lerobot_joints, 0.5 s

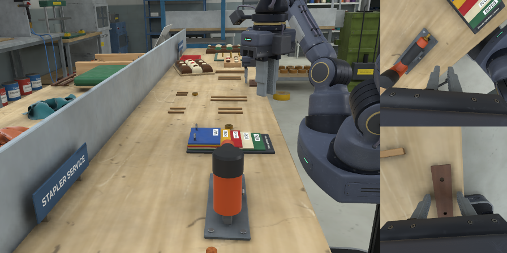R joints 49 30 -21 69 2 64 27, 286 -679 15, 0 0 -100, -100 5 0, 54. L joints -6 -7 -4 102 -21 86 -47, 332 303 211, 0 0 -100, -76 -65 0, 16. Torso joints 441. Base. Camera 415 1030 388, 10 -94 -34, -99 -10 -2
{"right_j1.pos": 48.8, "right_j2.pos": 29.8, "right_j3.pos": -20.8, "right_j4.pos": 69.1, "right_j5.pos": 2.0, "right_j6.pos": 64.1, "right_j7.pos": 27.0, "right_grip.pos": 49, "left_j1.pos": -5.7, "left_j2.pos": -6.7, "left_j3.pos": -4.2, "left_j4.pos": 101.5, "left_j5.pos": -20.7, "left_j6.pos": 86.1, "left_j7.pos": -46.6, "left_grip.pos": 15, "t1.pos": 441.3, "forward.pos": 0.0, "left.pos": 0.0, "turn_left.pos": 0.0}

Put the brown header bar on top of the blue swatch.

{"right_j1.pos": 48.7, "right_j2.pos": 29.6, "right_j3.pos": -20.8, "right_j4.pos": 69.2, "right_j5.pos": 2.0, "right_j6.pos": 64.1, "right_j7.pos": 27.1, "right_grip.pos": 24, "left_j1.pos": -5.7, "left_j2.pos": -6.7, "left_j3.pos": -4.2, "left_j4.pos": 101.5, "left_j5.pos": -20.7, "left_j6.pos": 86.1, "left_j7.pos": -46.6, "left_grip.pos": 15, "t1.pos": 441.4, "forward.pos": 0.0, "left.pos": 0.2, "turn_left.pos": 0.0}
